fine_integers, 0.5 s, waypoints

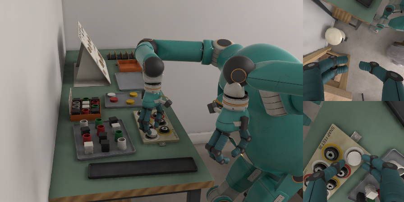R 436 8 51, 1 0 -100, 75 66 1, 39, tips 0 -29 146, 12 28 147, -12 28 147. L 322 427 169, 0 0 -100, -93 -36 0, 22, tips 0 20 129, 12 -19 131, -12 -19 131. Base. Camera 665 1119 651, -18 -90 -40, -98 19 2
43610,753,5111,12825,28589,97,3935,0,-2878,14565,1151,2772,14653,-1152,2761,14651,32162,42719,16938,-25920,17750,59,2245,0,2029,12946,1151,-1949,13103,-1152,-1903,13113,0,0,0

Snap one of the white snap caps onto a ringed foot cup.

43657,894,5003,12827,28591,96,1501,0,-1460,14385,1151,1620,14569,-1152,1609,14591,32157,42707,16961,-25920,17751,60,2258,0,2023,13014,1152,-1959,13095,-1152,-1883,13106,1,-17,0
